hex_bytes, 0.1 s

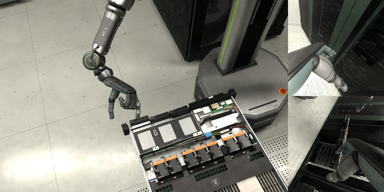R -127 992 512, -1 57 -82, 100 0 -2, 58, tips 18 4 148, 18 107 149, 7 52 88, -11 48 78, -25 46 71. L 1067 859 508, -17 60 -79, -98 -14 11, 114, tips 18 13 147, 25 -124 148, 5 -124 149, -15 -125 145, -33 -123 122. Camera 1741, -4 86 52, 100 5 0

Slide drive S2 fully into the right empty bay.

7F87F98018008008007D9800800800800800800800800800800800800800800800801804800800800800000800800800800800800800800800800800800800800800
